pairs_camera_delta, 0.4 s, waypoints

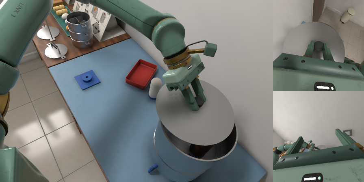R 202 48 58, 47 -63 62, 84 53 -9, 110. L 170 31 514, 47 83 29, -67 55 -50, 29. Base. Camera 737, 6 -61 -79

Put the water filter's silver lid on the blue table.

R: position x=-1 y=+0 z=+0 | L: position x=-73 y=-104 z=+73 rotation rx=+2.9 ry=-13.7 rz=-11.8 grip=-29 | base forward=+0 left=+0 turn_left=+0.0
